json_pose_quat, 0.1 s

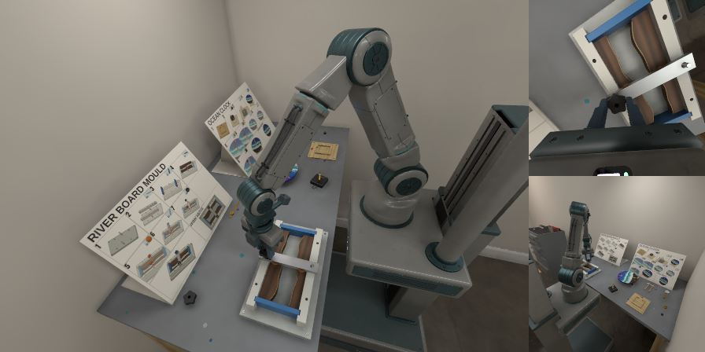R 404 263 92, 0 -1 -100, -89 45 0, 33. Base. Camera 249 604 704, 27 -70 -66, -96 -28 -9
{"arm": {"position": [0.404, 0.263, 0.092], "rotation": [0.003, 0.524, -0.851, 0.001], "gripper": 0.033}, "base": [0.000, 0.000, 0.000]}

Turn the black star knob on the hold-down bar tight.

{"arm": {"position": [0.405, 0.263, 0.093], "rotation": [0.001, 0.307, -0.952, 0.004], "gripper": 0.024}}
